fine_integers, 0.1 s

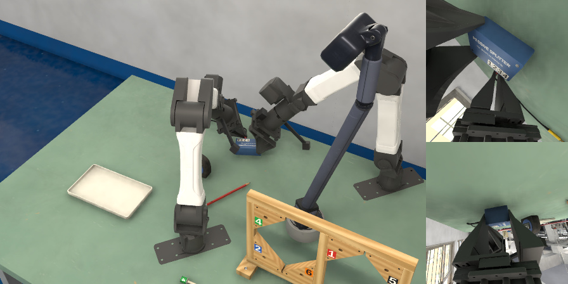R 326 -9 19, 29 58 -76, -89 45 0, 44. L 390 20 23, 21 -64 -73, 35 75 -56, 6. Camera -834 506 1189, 71 -22 -67, -33 -94 -4
32622,-946,1939,-13122,21188,4841,4449,39029,2048,2318,3798,26278,-9294,606

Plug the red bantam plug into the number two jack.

32622,-966,1940,-13125,21186,4842,3989,38943,2084,2317,3755,26233,-9364,2106
